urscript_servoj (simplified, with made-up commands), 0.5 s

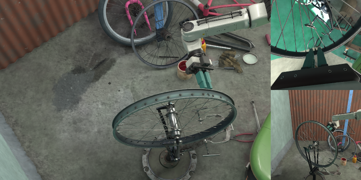R joints 81 18 -118 87 102 -97 -133, 478 245 776, -67 74 -7, -61 -61 -51, 15. Torso joints 508. Camera 266 839 1761, 38 -38 -84, -82 -56 -11
servoj([1.4098, 0.3135, -2.0612, 1.5135, 1.7760, -1.6846, -2.3201])
rq_move(214)
set_torso([0.508])

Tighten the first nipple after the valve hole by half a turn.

servoj([0.9936, 0.2978, -1.8080, 1.5757, 1.6070, -1.7561, -2.2362])
